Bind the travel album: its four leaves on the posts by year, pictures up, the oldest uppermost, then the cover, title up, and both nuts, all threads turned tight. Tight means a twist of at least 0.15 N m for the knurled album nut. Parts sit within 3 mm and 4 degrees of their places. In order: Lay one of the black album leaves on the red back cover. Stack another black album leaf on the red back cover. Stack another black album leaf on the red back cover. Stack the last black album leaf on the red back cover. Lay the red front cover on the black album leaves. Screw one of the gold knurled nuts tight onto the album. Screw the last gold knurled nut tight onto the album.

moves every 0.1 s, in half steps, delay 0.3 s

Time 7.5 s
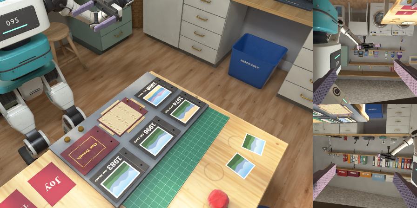C547 R361651414581507558443489582128e268695418 L425645508436507424576517438128e420689590

hold
B505500495
B518500482
B532499469
L504502494 B537499464
B531499470
B516500485
B508500504
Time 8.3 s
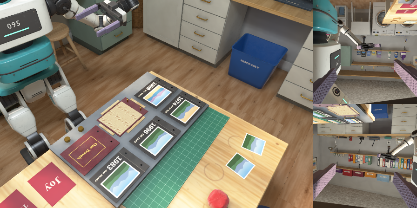C547 R361651406585507552449489585128e269695416 L431645495431507428572517433128e429689581

B512500522
L501500502 B524501538
L504502498 B536502550
R504500500 B544502560
R504500500 B549502567
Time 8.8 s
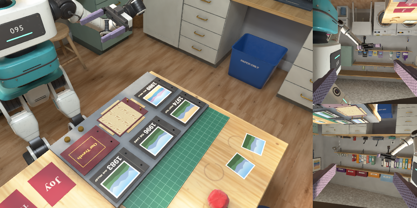C547 R368651398585507552449489585128e274695410 L437645488431507428572517433128e438689570

B551503570
B550503569
B546503564
B540503556
B532502545
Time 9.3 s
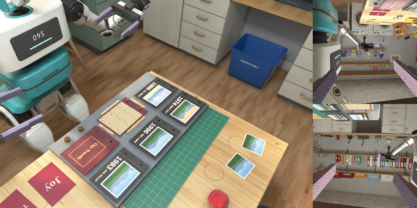C547 R410651389570507571430489570128e313695380 L456645493451507413586517452128e436689573

B521501531
R496500500 B510500515
L497498499
hold
R499500498
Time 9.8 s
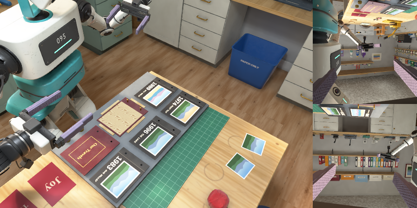C547 R440651390556507582419489557128e350695362 L468645500466507406593517468128e434689575

hold
R500500500
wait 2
R515502491502502499500 L510506493507500501500
R537504481504504498497 L524516485515498504500
R569508468504506498500 L545532473526498508500
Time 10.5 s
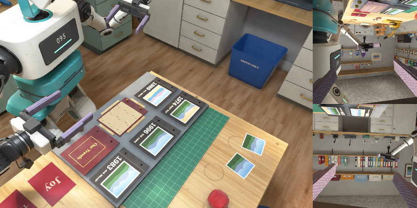C547 R440651390557507582419489557128e351695362 L467645500466507406593517468128e434689575

R594512461504508498495 L561546461535496510500
R610518467503508501500 L571556449540494510500
R614520476500506504497 L572558442542492509500
R600518487498506505500 L562552445536490507500
R580516496495504504500 L550542450529490504500
